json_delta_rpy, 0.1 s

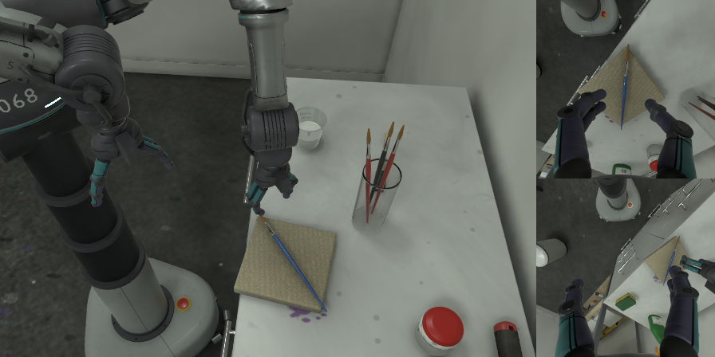R 272 47 1153, 0 0 -100, 0 100 0, 83, tips 0 -50 96, 8 49 97, -8 49 97. L 325 234 991, 1 1 -100, 16 99 1, 40, tips 0 26 96, 8 -25 97, -8 -25 97. Camera 648 -45 1607, -47 39 -79, 64 77 0

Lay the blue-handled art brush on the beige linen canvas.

{"done": true}
